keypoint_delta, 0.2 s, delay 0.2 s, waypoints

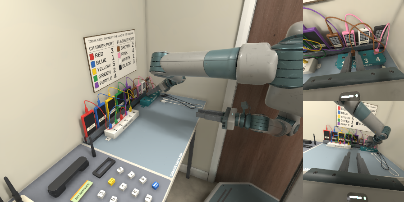R 238 456 736, -86 10 50, 50 -1 87, 26. L -24 504 1088, -73 58 36, 44 0 90, 14. Base. Camera 569, -1 46 89, 100 1 0

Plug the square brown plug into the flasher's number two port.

R500500500499500499499501499 L500505500494500487506500511 B500499499
